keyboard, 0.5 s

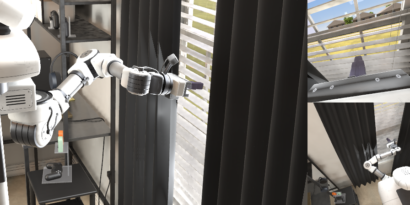R 161 451 1409, 85 17 49, 50 -1 -86, 0. Camera 1742, 1 34 94, 100 -4 0

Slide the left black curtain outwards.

> a50 f37 w105 i6 q25 l6
